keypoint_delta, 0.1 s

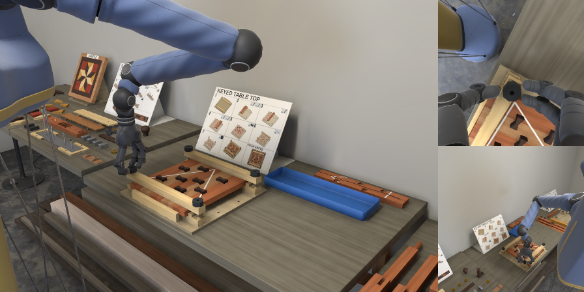R -332 634 1363, -1 100 0, 33 0 94, 39, tips 0 -31 159, 15 30 160, -15 31 161. Base. Camera 724, -1 37 93, 100 2 0

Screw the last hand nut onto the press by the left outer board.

R500500500499500495502500504t500498500i500502500m500501500 B500500500
